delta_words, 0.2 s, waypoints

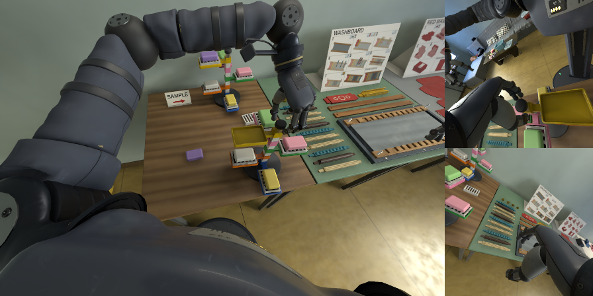R 498 275 167, 1 100 0, 6 0 100, 70, tips 15 4 125, 23 89 126, 6 89 125, -10 40 66, -22 39 60. L 165 313 284, -1 100 0, -52 -1 85, 38, tips 15 -20 124, 24 -73 125, 7 -73 125, -10 -40 64, -22 -39 57. Base. Head 18 57. Camera 1375, 0 84 54, 100 0 0

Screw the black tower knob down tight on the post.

R right 1 near 1i500500500m500499500r500500500l500500500 L near 1 ccw 26 open 1t499501500i500500500m500500500r500500501l500500502 B500500500
